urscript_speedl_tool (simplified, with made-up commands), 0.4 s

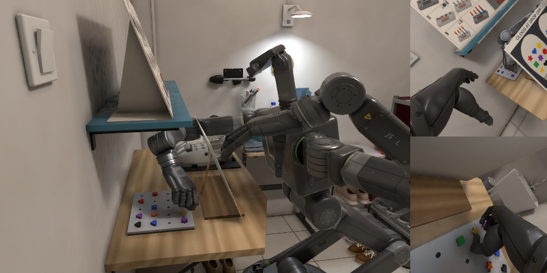R -73 485 810, -7 99 -8, 70 -1 -72, 17, tips 17 25 106, 17 70 107, 6 44 74, -10 40 66, -21 39 60. L 101 236 581, -26 96 9, 91 28 -30, 96, tips 15 12 123, 21 -106 124, 4 -106 125, -13 -107 122, -28 -104 102. Base. Camera 514, 0 29 96, 100 1 0

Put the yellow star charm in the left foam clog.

right: speedl(in_tool([0.005, 0.002, 0.051, -0.02, 0.01, -0.02]), a=5)
right: rq_move(225)
right: set_thumb([-0.001, 0.010, -0.002])
right: set_index([0.001, -0.013, 0.000])
right: set_middle([0.000, 0.000, 0.000])
right: set_ring([0.000, 0.000, 0.000])
right: set_little([0.000, 0.000, 0.000])
left: speedl(in_tool([0.000, 0.000, 0.000, 0.00, 0.00, 0.00]), a=5)
left: rq_move(0)
left: set_thumb([0.000, 0.000, 0.000])
left: set_index([0.000, 0.000, 0.000])
left: set_middle([0.000, 0.000, 0.000])
left: set_ring([0.000, 0.000, 0.000])
left: set_little([0.000, 0.000, 0.000])
set_base([0.000, 0.000, 0.000])
